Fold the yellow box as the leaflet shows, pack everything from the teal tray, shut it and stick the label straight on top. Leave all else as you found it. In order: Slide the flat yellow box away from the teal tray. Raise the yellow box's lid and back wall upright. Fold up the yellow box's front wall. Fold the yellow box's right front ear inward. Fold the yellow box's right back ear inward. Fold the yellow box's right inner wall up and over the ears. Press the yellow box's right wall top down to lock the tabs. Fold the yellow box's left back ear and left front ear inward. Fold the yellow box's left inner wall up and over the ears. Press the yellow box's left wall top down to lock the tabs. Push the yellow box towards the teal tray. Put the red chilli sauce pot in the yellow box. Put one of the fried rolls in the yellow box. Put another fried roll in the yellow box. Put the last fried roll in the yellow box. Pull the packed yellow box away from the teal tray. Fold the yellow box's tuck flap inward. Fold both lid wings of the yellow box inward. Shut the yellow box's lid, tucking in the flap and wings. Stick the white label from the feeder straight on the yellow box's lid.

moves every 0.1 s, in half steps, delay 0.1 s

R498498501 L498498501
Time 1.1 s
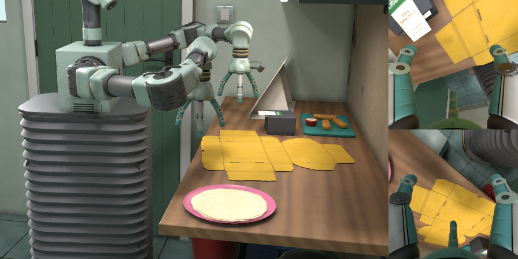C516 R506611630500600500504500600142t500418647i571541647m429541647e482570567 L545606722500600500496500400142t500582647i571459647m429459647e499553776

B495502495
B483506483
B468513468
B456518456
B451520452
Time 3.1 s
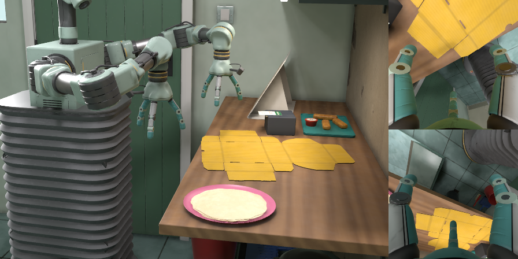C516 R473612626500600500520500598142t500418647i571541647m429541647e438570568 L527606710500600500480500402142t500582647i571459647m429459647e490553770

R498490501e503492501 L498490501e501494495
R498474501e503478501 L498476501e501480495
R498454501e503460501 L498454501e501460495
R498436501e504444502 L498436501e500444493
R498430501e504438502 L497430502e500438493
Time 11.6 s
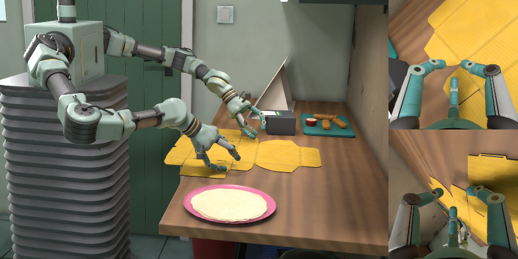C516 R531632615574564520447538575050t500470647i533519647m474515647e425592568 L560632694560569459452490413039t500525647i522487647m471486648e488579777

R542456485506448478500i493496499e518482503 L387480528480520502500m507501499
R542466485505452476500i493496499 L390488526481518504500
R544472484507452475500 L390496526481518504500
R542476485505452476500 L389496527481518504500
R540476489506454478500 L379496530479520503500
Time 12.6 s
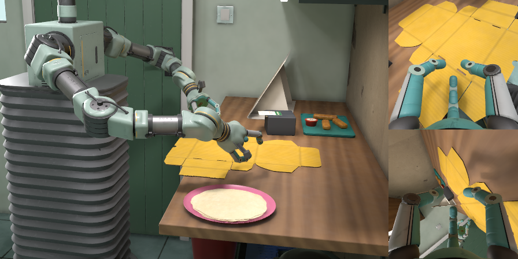C516 R545620611563544564424552539045t500470647i527516647m474515647e437590576 L515627704543556429432468434035t500525647i522487647m477487647e464583811

L347500530474524503500
L349508522471524502500
L365524501470520501500e419540532
L390546473471516498500e430586503
L420564449472510495500e439622475
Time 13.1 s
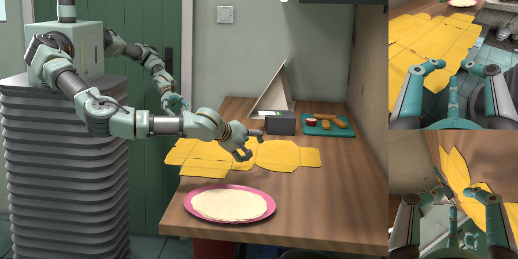C516 R545620612562543565424553538045t500470647i527516647m474515647e438590576 L486628709530543415424457452035t500525647i522487647m477487647e446584824

L447570440476504495500e448630458
L465560446481500495500e457610458
L480540465e473570469
Le487536482
hold
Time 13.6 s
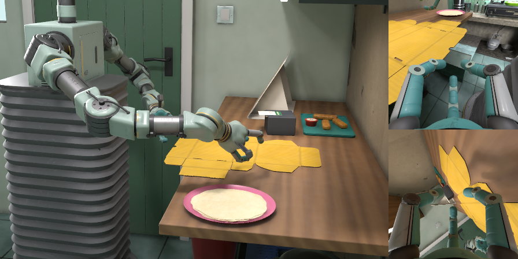C516 R545620611562543565424553538045t500470647i527516647m474515647e438590576 L475639700527528408421452462035t500525647i522487647m477487647e436605818

hold
L497498499
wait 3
R497498499
L499498498
hold
R498498501
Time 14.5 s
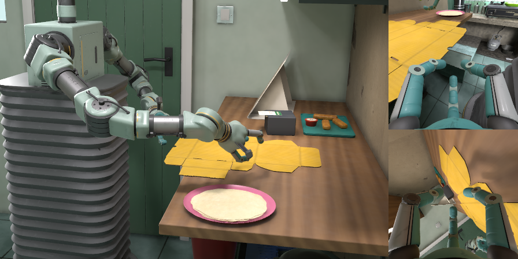C516 R545620611562543565424553538045t500470647i527516647m474515647e438590576 L475640699528528408421452462035t500525647i522487647m477487647e435606817

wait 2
R498496501
hold
L512498493
L532500484
L552502475e548508471
L564504471e554510462
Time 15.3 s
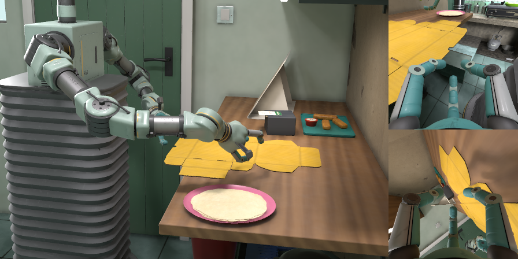C516 R545620611562543565424553538045t500470647i527516647m474515647e438590576 L476640698528528408421452462035t500525647i522487647m477487647e437607816

L565506468e556508461
L563504469e557502463
L547502478500498500500e546498471
L527500487e531496482
Le516498491
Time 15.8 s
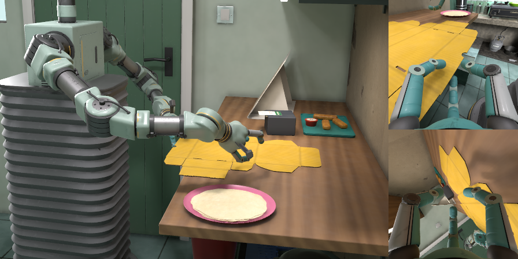C516 R546620611562543565424553538045t500470647i527516647m474515647e438590576 L489641692527527408421452462035t500525647i522487647m477487647e447608810

Lt500498500i498501500m503502500
Lt500495500i496503500m505503500
L498498501m505503500
Lt500495500i496503500m506503499
Lt500495500i496502500m506503499
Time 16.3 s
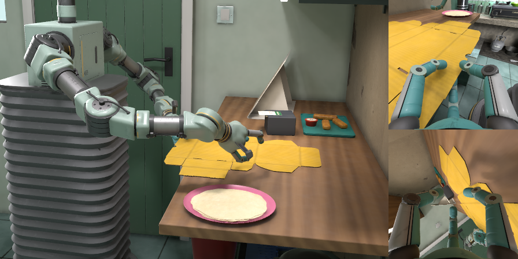C516 R545620611562543565424553538045t500470647i527516647m474515647e438590576 L490641692528528408421452461028t500522647i519489647m481489647e448608809

Lt500495500i496502500m505503500
Lt500495500i495502500m504502500
Lt500495500i495503500m504502500
Lt500495500i495503500m505503500
Lt500495500i495503500m505503500
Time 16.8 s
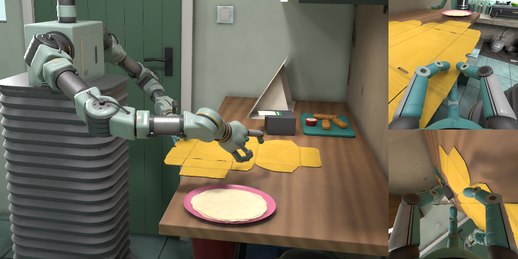C516 R545620611562543565424553538045t500470647i527516647m474515647e438590576 L490642692528528408421452461014t500514647i513492647m487493647e448608809

L497498499t500495500i495503500m500500499
Lt500495500i495503500m499499499
Lt500495500i495503500
Lt500497499i496502498m505503498
Lt500487492i483510487m519511489
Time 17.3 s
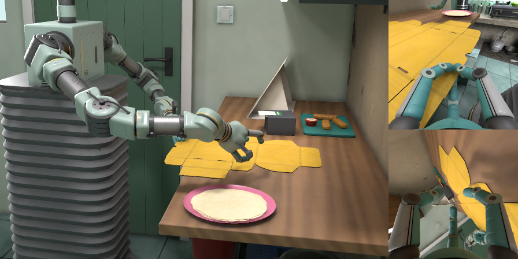C516 R545620611562543565424553538045t500470647i527516647m474515647e438590576 L490642692528528408421452461004t500508647i507496648m487492647e448608809

Lt500478484i472517474m530518477
Lt500474480i467519468m534520470
hold
L498500501t500479485i471516475m530517476
Lt500483488i476514480m526514481
Lt500483489
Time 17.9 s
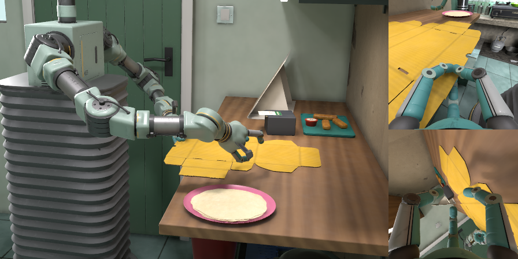C516 R545620611562543565424553538045t500470647i527516647m474515647e438590576 L490642691528527408421452462000t500505645i506497646m490495646e448608809

L497502502
hold
hold
Lt500481487i474514478m527515479
Lt500478485i471516475m530517476
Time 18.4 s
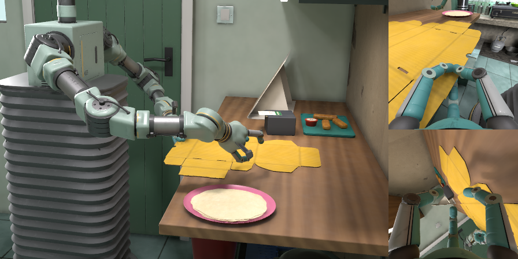C516 R545620611562543565424553538045t500470647i527516647m474515647e438590576 L490642692528527408421452462000t500505645i506498646m490495646e448608809

Lt500476483i468517471m533518472
Lt500475482i467518469m534519470
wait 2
R506512506 L494506501500500493500
R513526511 L492512502498500485500
R519538517501498502500 L488522502497500474500
R520538519 L486526503495500466500
R515528514 L486526503495502466500
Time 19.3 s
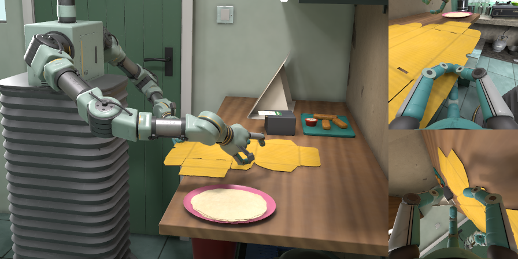C516 R547623612562543565424553537045t500470647i527516647m474515647e440591579 L490643692530524408418456462000t500505645i506498646m490495646e446610809

L488522502496500472500
L489514501498500480500
hold
L496502500
hold
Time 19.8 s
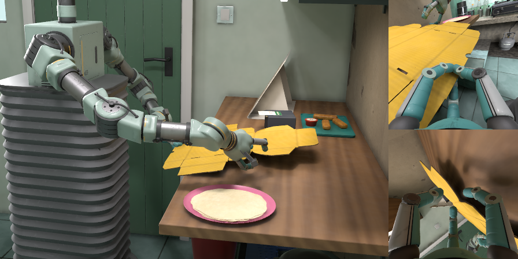C516 R549627614561543566423552537045t500470647i527516647m474515647e443592583 L488647692533515407412470463000t500505645i506498646m490495646e440616807

hold
R512496516500498500500
R528498533500496500500
R541498548
R545498555 Li468517470m533518471
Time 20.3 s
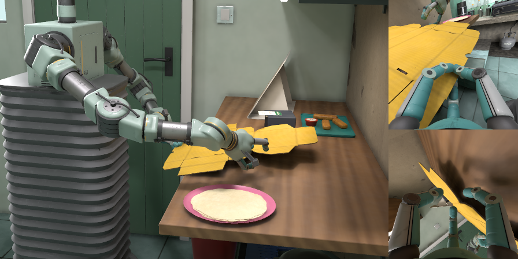C516 R551627615561543567423552537045t500470647i527516647m474515647e445592585 L488647692534515407412470463000t500505645i506498646m490495646e439616807

R545496555 Lt500484488i476512479m525514480
R542494554 Lt500501497i495502494m508504494
R537490548 Lt500513501i509493500m494496500
R528486541 Lt500514502i511492501m492494501
R517486525 Lm491493502
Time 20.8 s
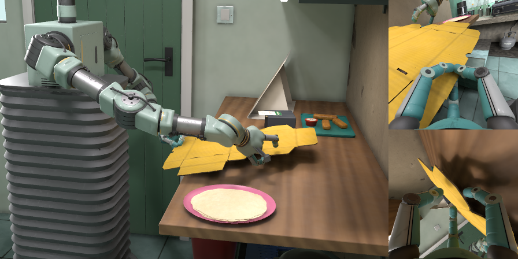C516 R560627625560543567422552536045t500470647i527516647m474515647e456589597 L488648692534515407412470463003t500509644i508498644m490495645e440616807

R506488515 L496496500m494496501
R499492505500500500500 L479498503501500502500m498499501
L457500506501498502500m500501500
L436502509500496504500m501501500
L425500510500494509500t500496500i497501500m504502500
